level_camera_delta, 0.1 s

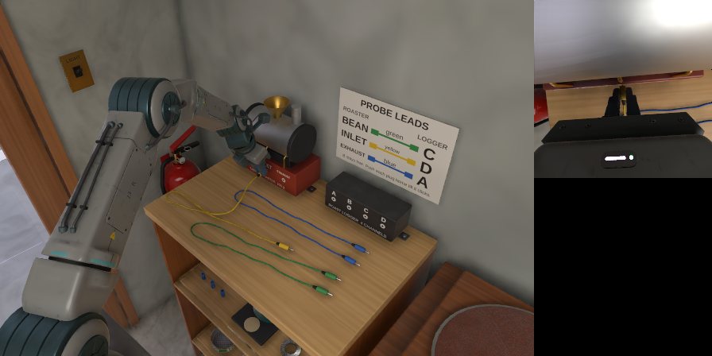R -57 727 945, 29 92 28, 71 -1 -71, 10. Base. Camera 1629, -3 63 78, 100 5 0

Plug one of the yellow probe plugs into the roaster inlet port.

R505500506501500499490
